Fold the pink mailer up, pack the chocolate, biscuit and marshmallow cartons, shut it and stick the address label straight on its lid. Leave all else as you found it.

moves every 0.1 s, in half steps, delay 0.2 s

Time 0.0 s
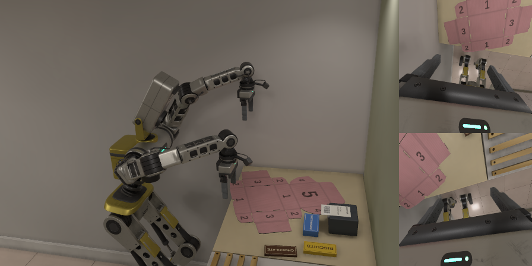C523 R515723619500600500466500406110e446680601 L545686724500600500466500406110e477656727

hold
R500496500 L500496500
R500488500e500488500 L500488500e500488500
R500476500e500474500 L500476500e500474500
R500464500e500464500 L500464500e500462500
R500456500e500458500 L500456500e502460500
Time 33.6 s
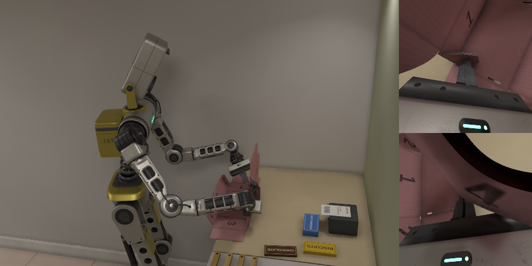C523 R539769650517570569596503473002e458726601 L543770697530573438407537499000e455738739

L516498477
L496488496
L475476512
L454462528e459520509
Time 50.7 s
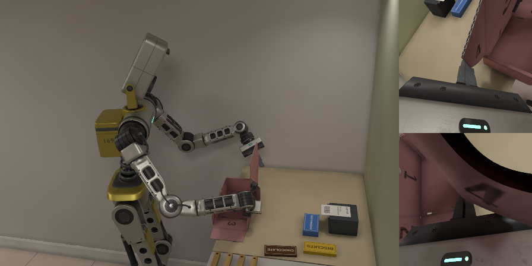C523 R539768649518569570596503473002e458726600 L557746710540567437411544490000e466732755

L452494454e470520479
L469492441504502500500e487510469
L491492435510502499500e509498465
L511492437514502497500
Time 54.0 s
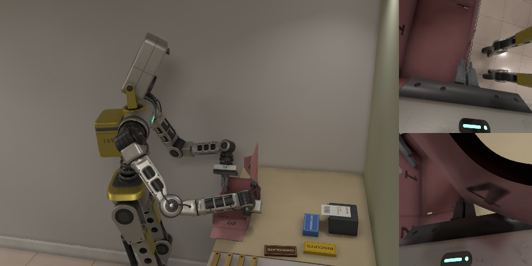C523 R539769650517570569596503473002e458726601 L512769693486584448404501527003e457737755

R502500500500500500530
hold
hold
R500500500
R499502494498500500500
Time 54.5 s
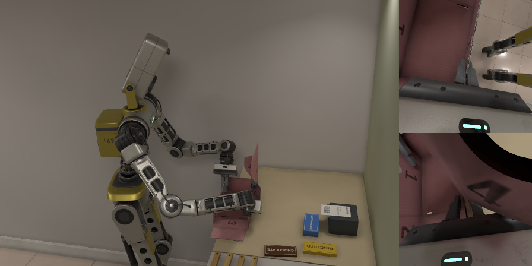C523 R539769650517570569596503473032e458726601 L513769693486584448403500526003e457737755

R494506477496504498500
R488504455493508493500
R482500430489512487500
R479494414487514485500
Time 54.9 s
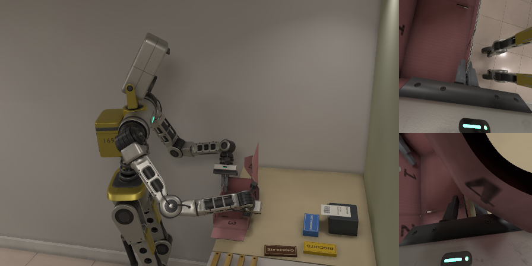C523 R538769647520571567596501471032e455726598 L512769693486584448404500527003e458737755

R477492410485514483500
R487490415484516481500
R512494433482520478500
R529500462480522476468
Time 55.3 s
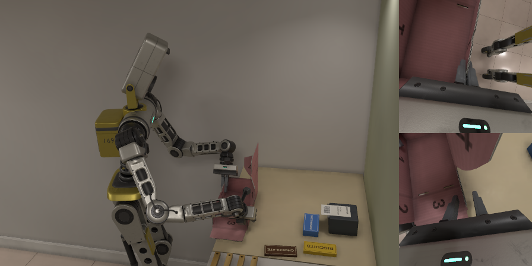C523 R534768629535574557591486462032e441724587 L512769693486584448404500527003e458737755

R530508506482520480500
R515514541487514485500
R491514557493508489500
R469510556496504496500
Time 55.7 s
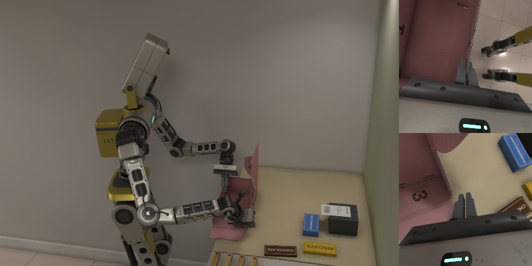C523 R538768624554574540581467452000e438727588 L512769693486584448404500527003e458737755

R454506552
R449508554500500500500
R461508561
R480506569
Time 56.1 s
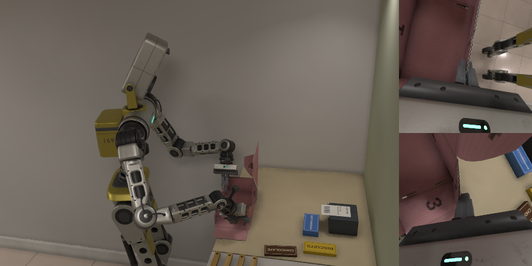C523 R531769635558573537579463451000e431730591 L513769694487585448403500524003e457737755

R502504574
R521500564
R536500549
R543500534
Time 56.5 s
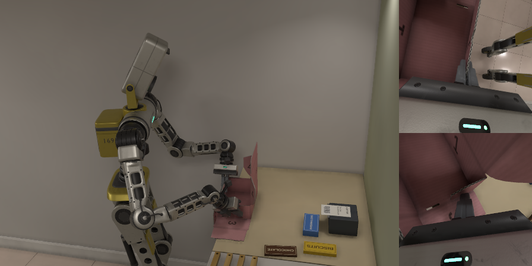C523 R529770650558573537579463451000e433735599 L513769693486584448404500527003e458737755

R537500519
R517496507
R490486503
R462468503e473504492
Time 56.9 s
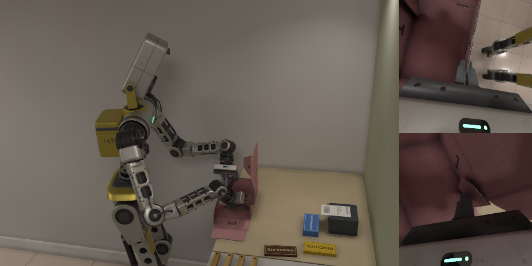C523 R537770656557573537579463451000e440736604 L513769693486584448403500526003e458737755

R436452501e453502482
R418444495
R413444485500498502500
R410454474495494512500
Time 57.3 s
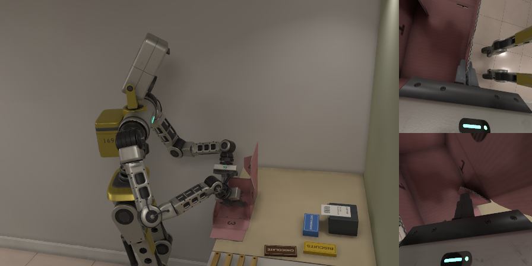C523 R527762656558573537579463451000e432736600 L512769693486584448404500527003e458737755

R410474468490488525500
R412494467487484537500
R416508467484480545500
R426520472484480543500e518480477
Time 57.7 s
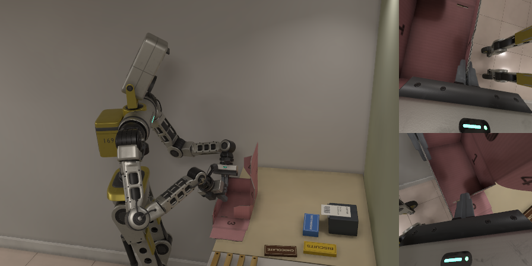C523 R508754651546581536585470457000e426729589 L512769693486584449404500527003e458737755

R447542482487486533500
R473558492492492521500
R502562498497496512500
R526552500500498504500
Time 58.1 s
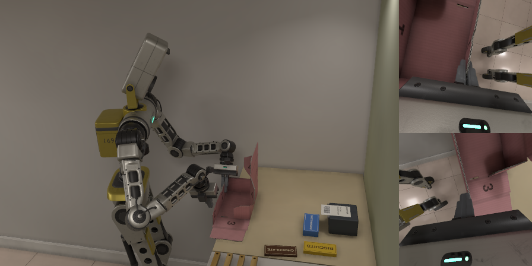C523 R494760646519593531595491469000e428727586 L512769693486584448404500527003e458737755

R550528496
R564508499
R565506513
R557502535
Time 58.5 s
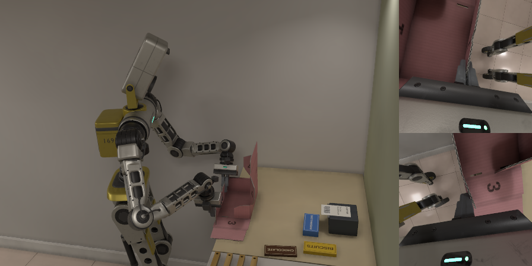C523 R501768645516594531596494471000e434729590 L513769693487585449403501525003e457737755

R542498552
R523498562
R499500562
R484500553
